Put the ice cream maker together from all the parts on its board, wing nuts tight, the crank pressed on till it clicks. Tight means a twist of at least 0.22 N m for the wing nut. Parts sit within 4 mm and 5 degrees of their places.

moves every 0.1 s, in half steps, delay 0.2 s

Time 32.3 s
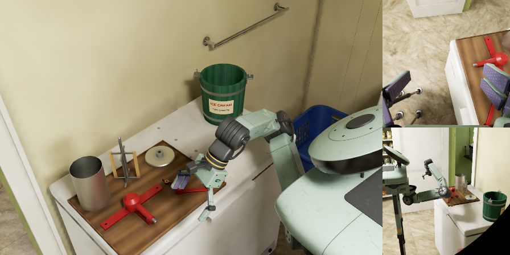C538 R490711431449583476449494586120e565707509

hold
R500494500
R500480500e500482500
R500464500e500464500
R500454500e500452500
R500452500e500452500
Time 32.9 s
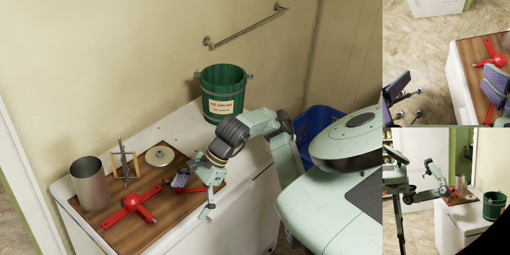C538 R490707431449583476449494586120e565703509

R500456500e500456500
R500470500e502466501
R500486500
hold
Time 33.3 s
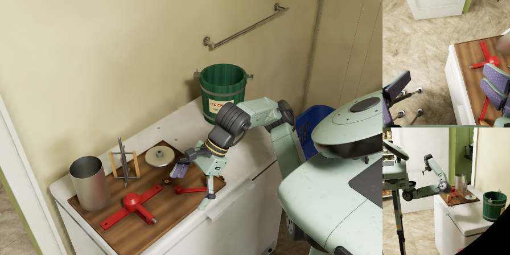C538 R490698431450583476449494586120e565694509

hold
hold
hold
B501499500
B507496500
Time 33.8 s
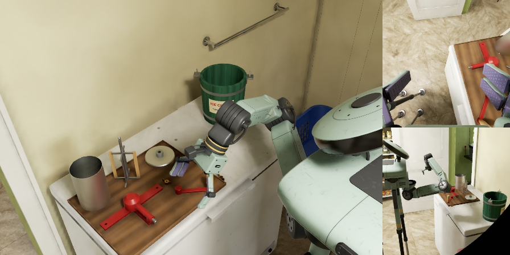C538 R490697431449583476449494586120e565694509

B518489500
B531482500
B542475500
B550471500
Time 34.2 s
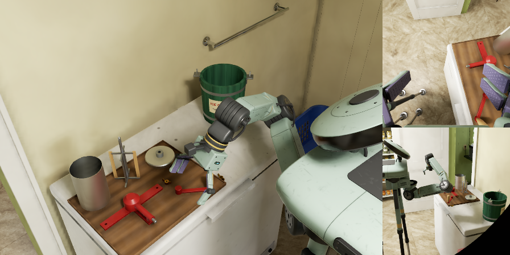C538 R489697438449583476449493586120e565693517

B553469500
B553469499
B551470499
B545474500
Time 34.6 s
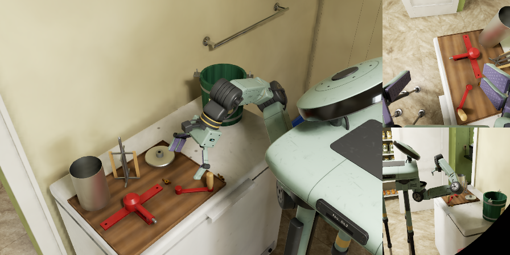C538 R487697464449583476449494586120e562694542

B537479500
B524486500
B512493500
hold
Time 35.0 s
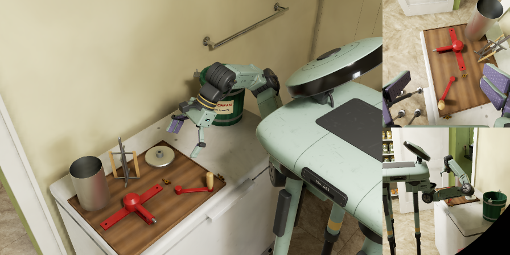C538 R485698483450583476449494586120e561694560

hold
hold
hold
hold
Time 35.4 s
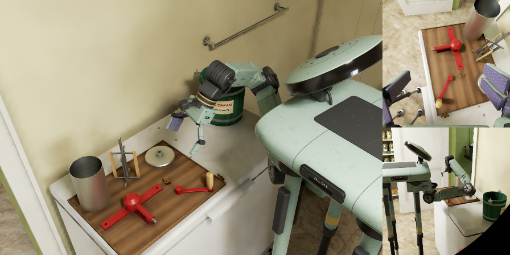C538 R485697483449583476449494586120e560694561

hold
R473500499500504497500
R443502499501508496500
R412506496502512494500
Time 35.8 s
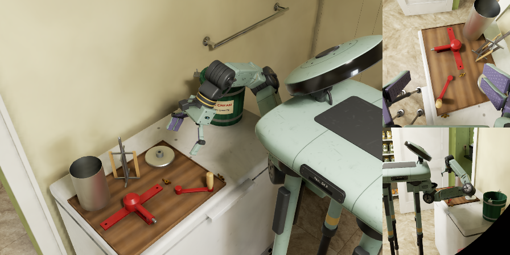C538 R483697483450583476450494586120e559693560

R391508494503518492500
R381508494503524492500e404468461
R375508495505528494500e386484455
R376512498504528491500e382500450
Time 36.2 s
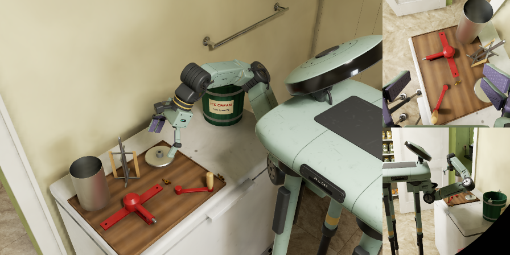C538 R462699482453587484460495592120e544684554

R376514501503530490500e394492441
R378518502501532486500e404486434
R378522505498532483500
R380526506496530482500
